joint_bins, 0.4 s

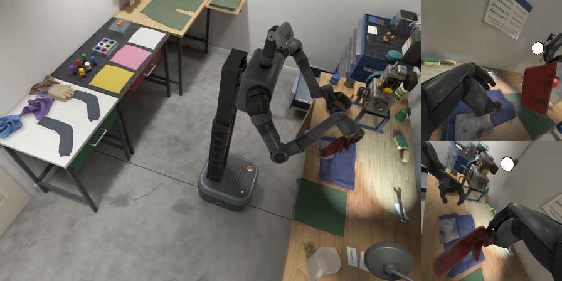R joints 32 17 -10 114 43 -94 -7, 584 -86 364, 9 10 -99, 66 73 13, 0, tips 15 46 120, 25 59 124, 6 60 124, -13 55 121. L joints 21 71 -53 115 43 0 84, 549 124 243, 3 -87 -50, -100 1 -9, 40, tips 17 -18 123, 26 -75 125, 6 -75 125, -15 -75 121. Torso joints 785. Base. Camera 141 -1218 1531, -16 57 -80, 94 35 6

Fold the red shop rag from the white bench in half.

142 130 134 107 158 127 96 0 128 128 128 128 128 128 128 128 128 128 128 128 150 124 99 112 139 157 136 106 128 128 128 128 128 128 128 128 128 128 128 128 128 128 128 128
